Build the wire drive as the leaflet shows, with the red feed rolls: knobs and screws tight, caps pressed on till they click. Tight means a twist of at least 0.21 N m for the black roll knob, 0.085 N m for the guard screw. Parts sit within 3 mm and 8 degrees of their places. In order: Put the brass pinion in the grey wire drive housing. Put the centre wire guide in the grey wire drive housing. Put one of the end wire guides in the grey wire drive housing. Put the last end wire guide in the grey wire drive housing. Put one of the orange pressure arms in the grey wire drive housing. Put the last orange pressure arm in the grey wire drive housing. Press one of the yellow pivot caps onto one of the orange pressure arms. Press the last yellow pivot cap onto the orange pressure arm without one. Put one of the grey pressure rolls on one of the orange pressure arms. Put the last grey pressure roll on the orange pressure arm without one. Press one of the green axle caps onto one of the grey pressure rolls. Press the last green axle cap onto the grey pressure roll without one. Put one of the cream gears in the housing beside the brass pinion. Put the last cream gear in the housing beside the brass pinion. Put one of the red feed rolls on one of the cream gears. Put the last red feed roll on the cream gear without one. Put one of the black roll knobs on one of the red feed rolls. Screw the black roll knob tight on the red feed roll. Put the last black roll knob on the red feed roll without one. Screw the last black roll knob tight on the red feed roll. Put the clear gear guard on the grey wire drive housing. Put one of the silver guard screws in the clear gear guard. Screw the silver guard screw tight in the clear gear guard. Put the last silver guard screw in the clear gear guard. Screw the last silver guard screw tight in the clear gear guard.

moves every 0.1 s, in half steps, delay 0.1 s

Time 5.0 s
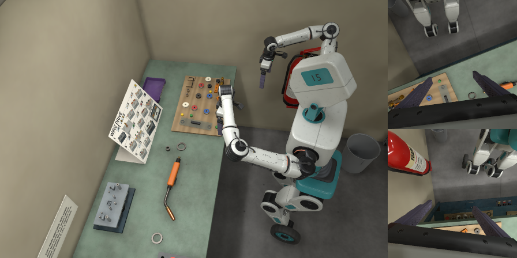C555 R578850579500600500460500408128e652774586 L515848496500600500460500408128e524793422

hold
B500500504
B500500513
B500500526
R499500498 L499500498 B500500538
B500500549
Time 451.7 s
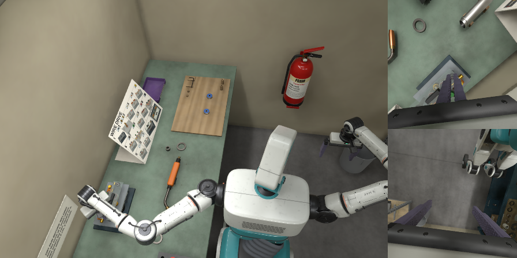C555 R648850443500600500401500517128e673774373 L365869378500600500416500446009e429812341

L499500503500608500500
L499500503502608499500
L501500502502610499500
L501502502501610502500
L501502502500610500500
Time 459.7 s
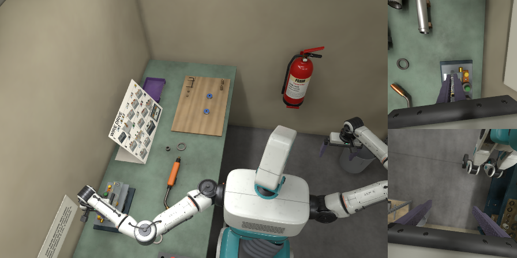C555 R648850444500600500401500517128e673774373 L365870378500600500407500537009e429813341

L501500502500610500500
L501500502500610500500
L501502502500610500500
L500502500500610500500
L500502500500610500500
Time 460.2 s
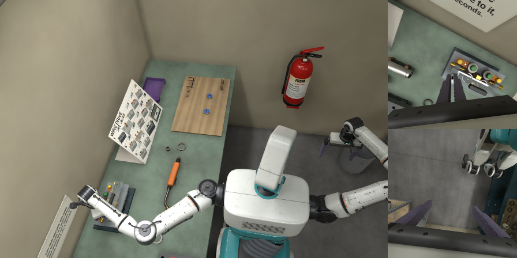C555 R648850444500600500401500517128e673774373 L365870378500600500488500599009e429814341

L500502500500602500500
L500502500500562500500
L500500500500520500500
hold
hold
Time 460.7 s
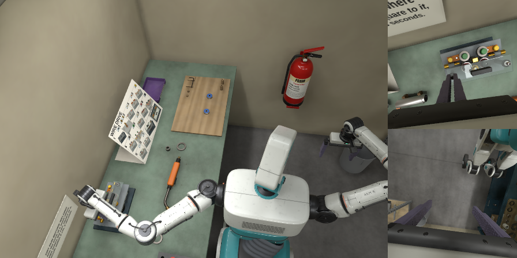C555 R648850444500600500401500517128e673774373 L365870378500600500526500597009e429814341

L500500500500500500514
L500500500500500500509
hold
hold
L500500500500474500500
L500500500500430500500
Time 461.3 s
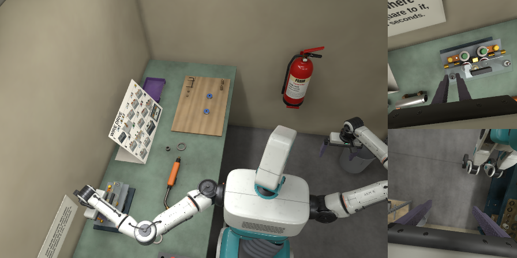C555 R648850444500600500401500517128e673774373 L365870378500600500518500598018e429814341

L500500500500400500500
L500500500500390500500
L500500500500390500500
L500500500500390500500
L500500500500390500500
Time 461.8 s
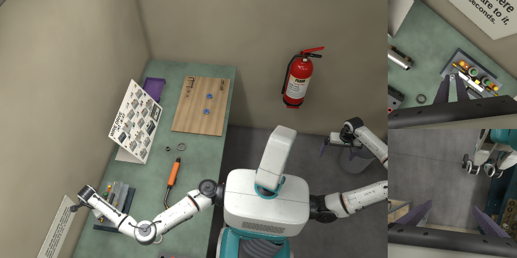C555 R648850444500600500401500517128e673774373 L365870378500600500425500567018e429813341

L500500500500390500500
L500500500500390500500
L500500500500392500500
L500500500500392500500
L500500500500390500500
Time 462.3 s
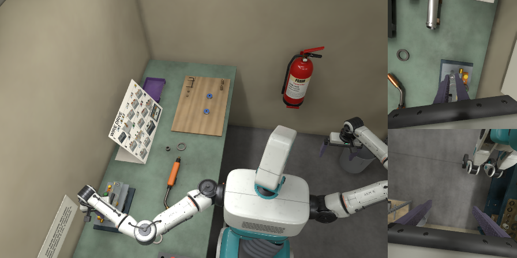C555 R648850444500600500401500517128e673774373 L365870378500600500405500468018e429813341

L500500500500390500500
L500500500500390500500
L500500500500390500500
L500500500502390499500
L500500500502390499500
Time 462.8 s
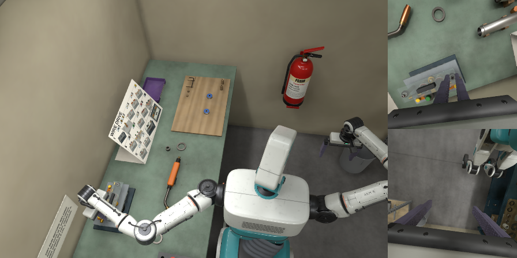C555 R648850444500600500401500517128e673774373 L365870378500600500482500402018e429812341

L502500499500392500500
L500500500500392500500
L500500500500390500500
L500500500500390500500
L500500500500390500500
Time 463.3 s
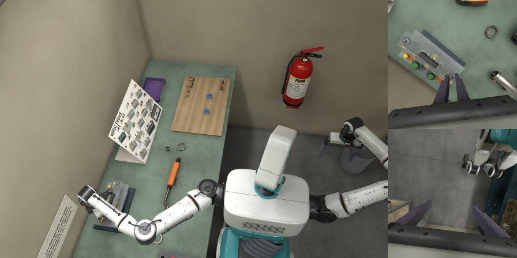C555 R648850444500600500401500517128e673774373 L365870378500600500583500445018e430811341

L500500500500390500500
L500500500502392499500
L500500500502392499500
L500500500500390500500
L500500500498414501500
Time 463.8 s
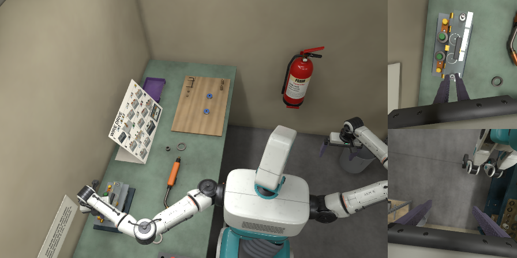C555 R648850444500600500401500517128e673774373 L365870378500600500593500536018e430809341

L500500500500460500500
hold
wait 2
L500500500500500500482
hold
hold
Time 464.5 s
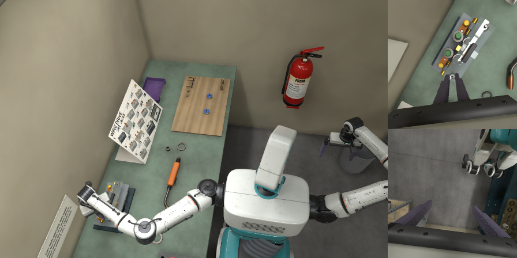C555 R648850444500600500401500517128e673774373 L365870378500600500585500552018e430809341

hold
hold
hold
L500500500500526500500
L500500500500572500500
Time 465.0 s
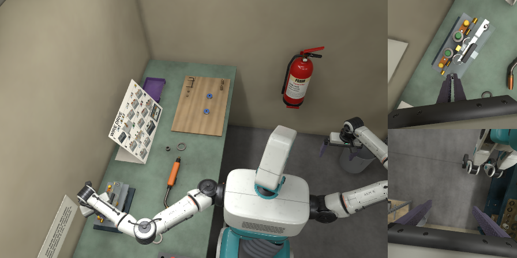C555 R648850444500600500401500517128e673774373 L365870378500600500593499538009e430809341

L500500500500600500500
L500500500500608500500
L500500500501610502500
L500500500501610502500
L500500500500608500500
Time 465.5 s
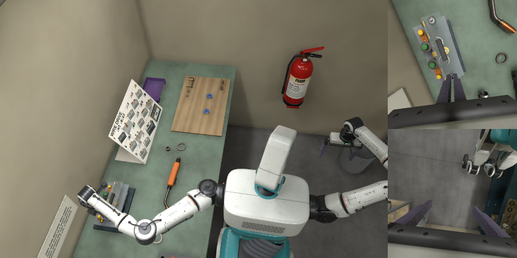C555 R648850444500600500401500517128e673774373 L365870378500600500579500438009e430811340

L500500500500608500500
L500500500500610500500
L500500500500610500500
L500500500500610500500
L498500501500610500500
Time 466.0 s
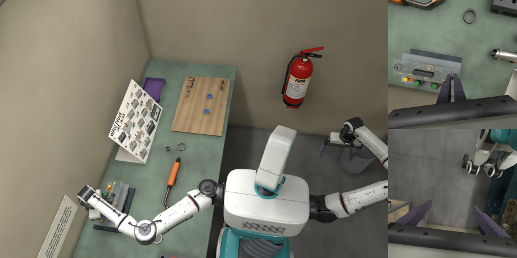C555 R648850444500600500401500517128e673774373 L365870378500600500485500401009e429812340

L498500501500610500500
L498500501501610502500
L498502501501610502500
L498502501500610500500
L498502501500608500500
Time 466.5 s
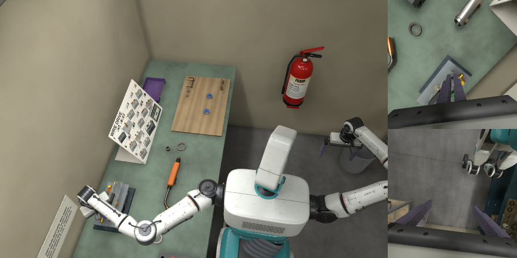C555 R648850443500600500401500517128e673774373 L365870378501600500406501465009e429813341

L500502500501608502500
L500502500501610502500
L501502502500610500500
L501502502500610500500
L501502502500610500500
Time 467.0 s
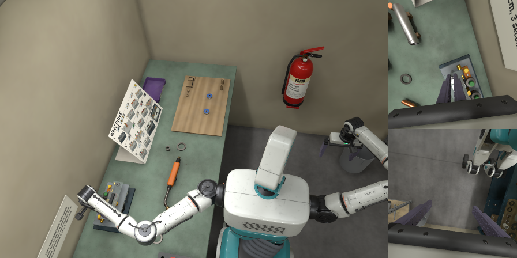C555 R648850443500600500401500517128e673774373 L365870378500600500424500565009e429814341

L501502502500610500500
L501502502500610500500
L501502502500610500500
L500502500500610500500
L500502500500584500500
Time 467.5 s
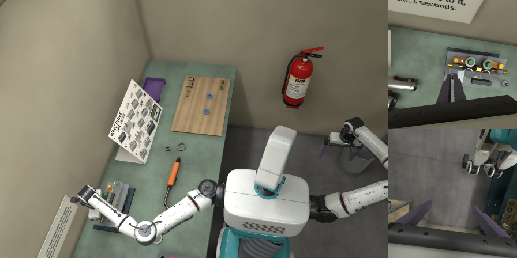C555 R648850443500600500401500517128e673774373 L365870378500600500509500600009e429814340

L500502500500538500500
hold
hold
L500502500499500498515
L500502500499500498510
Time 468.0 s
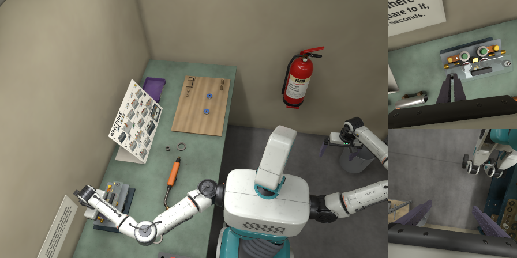C555 R648850443500600500401500517128e673774373 L365870378500600500526500597009e429814341

hold
hold
hold
L500500500
L500500500500492500500
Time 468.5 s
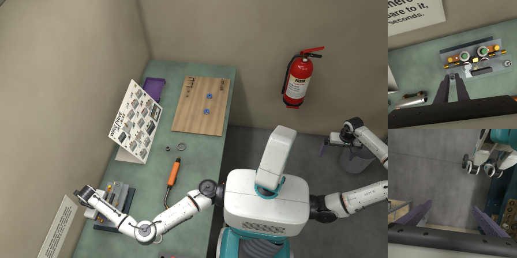C555 R648850444500600500401500517128e673774373 L365870378500600500526500597019e429814341

L500498500500452500500
L500498500500410500500
L500500500500394500500
L500500500501392502500
L500500500500390500500
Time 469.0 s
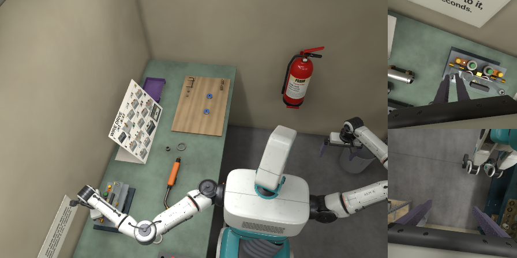C555 R648850444500600500401500517128e673774373 L365870378500600500451500587019e429814340

L500500500500390500500
L500500500500390500500
L500500500500390500500
L500500500500390500500
L500500500500390500500
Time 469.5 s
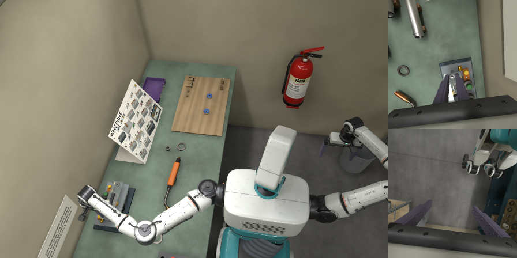C555 R648850444500600500401500517128e673774373 L365870378500600500400500499019e429813341

L500500500500390500500
L500500500500392500500
L502500499500392500500
L502500499500390500500
L499500498502390499500
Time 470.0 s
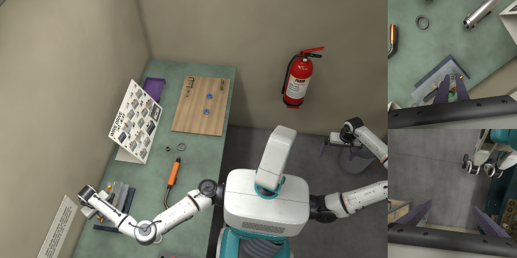C555 R648850444500600500401500517128e673774373 L365870378500600500452500412019e429812340

L498500501502390499500
L500500500500390500500
L500500500500390500500
L500500500500390500500
L500502500500392500500
